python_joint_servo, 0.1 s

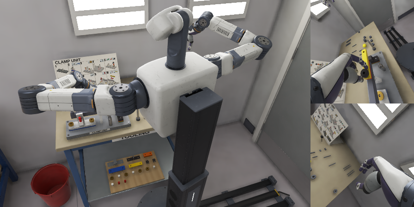R joints 74 93 -56 121 88 -70 20, 449 -401 386, 0 -1 -100, 99 17 0, 36, tips 15 21 124, 24 72 125, 6 72 125, -10 40 66, -22 39 59. L joints 87 57 -107 102 119 -48 -63, 477 188 167, -1 -1 -100, 1 100 -1, 4, tips -2 -34 125, 31 -62 126, 7 -44 72, -10 -41 65, -21 -40 59. Torso joints 832. Base. Camera -554 495 1015, 64 -43 -63, -55 -84 2
right.servo_j([1.297, 1.629, -0.981, 2.110, 1.530, -1.222, 0.345])
right.gripper.move(0.036)
right.move_thumb(0.015, 0.021, 0.124)
right.move_index(0.024, 0.072, 0.125)
right.move_middle(0.006, 0.072, 0.125)
right.move_ring(-0.010, 0.040, 0.066)
right.move_little(-0.022, 0.039, 0.059)
left.servo_j([1.510, 0.994, -1.861, 1.777, 2.079, -0.845, -1.095])
left.gripper.move(0.004)
left.move_thumb(-0.002, -0.034, 0.125)
left.move_index(0.031, -0.062, 0.126)
left.move_middle(0.007, -0.044, 0.072)
left.move_ring(-0.010, -0.041, 0.065)
left.move_little(-0.021, -0.040, 0.059)
torso.move(0.832)
base.move(0.000, 0.000, 0.000)

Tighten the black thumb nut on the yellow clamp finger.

right.move_middle(0.007, 0.072, 0.125)
right.move_little(-0.021, 0.039, 0.059)
left.gripper.move(0.010)
left.move_thumb(-0.001, -0.028, 0.125)
left.move_index(0.029, -0.066, 0.126)
